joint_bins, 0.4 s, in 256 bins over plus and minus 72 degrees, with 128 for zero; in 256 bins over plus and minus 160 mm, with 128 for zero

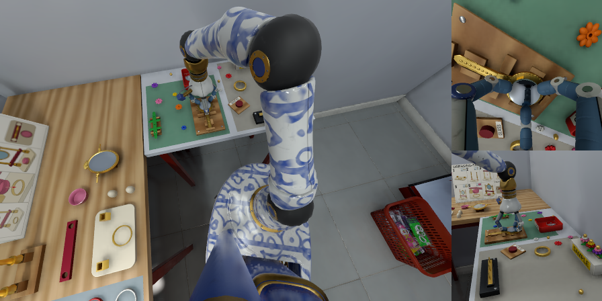R joints -31 29 12 94 -7 58 24, 432 306 23, 0 -1 -100, 93 36 0, 42, tips 0 -32 134, 24 12 132, -25 13 133. Torso joints 429. Camera -2 159 579, 39 5 -92, 13 -99 0

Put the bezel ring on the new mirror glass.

128 127 128 126 128 131 128 95 128 127 129 133 131 130 124 130 130 128
